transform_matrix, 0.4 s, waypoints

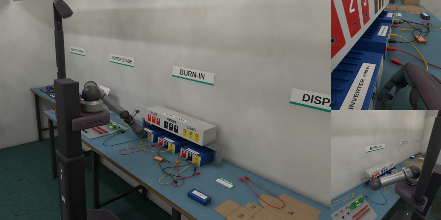R 563 90 38, 54 -8 -84, -14 -99 0, 0, tips 8 38 123, 16 58 126, 6 45 63, -10 43 56, -22 41 51. Base. Camera -694 -1472 887, 66 69 -29, 74 -68 5
matrix: 0.832 -0.144 0.535 0.563 -0.122 -0.990 -0.078 0.090 0.541 0.000 -0.841 0.038; gripper: 0.000; thumb: 0.008 0.038 0.123; index: 0.016 0.058 0.126; middle: 0.006 0.045 0.063; ring: -0.010 0.043 0.056; little: -0.022 0.041 0.051
base: 0.000 0.000 0.000

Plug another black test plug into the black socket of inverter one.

matrix: 0.830 -0.136 0.542 0.563 -0.117 -0.991 -0.069 0.092 0.546 -0.006 -0.838 0.037; thumb: 0.009 0.037 0.122; ring: -0.011 0.042 0.056; little: -0.021 0.041 0.051
